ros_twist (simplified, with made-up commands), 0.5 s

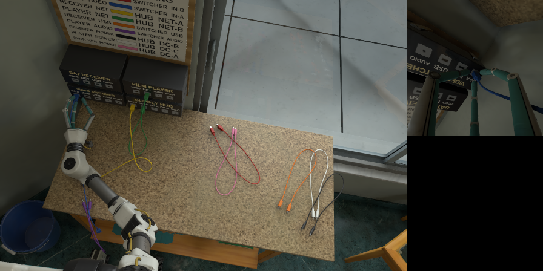R 716 202 177, 97 24 0, -24 97 -3, 30, tips 0 -22 199, 18 11 199, -19 9 200. Base. Camera 17 -293 1419, 45 -3 -89, 11 -99 8

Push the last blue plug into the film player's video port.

twist: {linear: {x: -0.016, y: 0.000, z: 0.000}, angular: {x: 0.00, y: 0.00, z: 0.00}}
gripper: {position: 0.027}
thumb: {thumb_x: 0.000, thumb_y: 0.004, thumb_z: 0.000}
index: {index_x: 0.000, index_y: 0.000, index_z: 0.000}
middle: {middle_x: 0.001, middle_y: 0.003, middle_z: -0.002}
cmd_vel: {linear: {x: 0.000, y: 0.000}, angular: {z: 0.000}}
